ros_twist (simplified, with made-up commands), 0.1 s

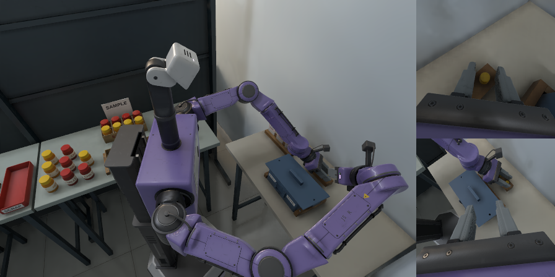R 608 -82 312, 4 67 -74, 100 -6 0, 38. L 724 99 47, 71 -35 -61, -44 -90 0, 36. Base. Camera 202 -537 934, -3 71 -70, 100 1 -3

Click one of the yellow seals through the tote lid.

right_twist: {linear: {x: 0.000, y: 0.000, z: 0.000}, angular: {x: 0.00, y: 0.00, z: 0.00}}
right_gripper: {position: 0.038}
left_twist: {linear: {x: -0.001, y: 0.001, z: -0.004}, angular: {x: 0.00, y: 0.00, z: 0.00}}
left_gripper: {position: 0.000}
cmd_vel: {linear: {x: 0.000, y: 0.000}, angular: {z: 0.00}}
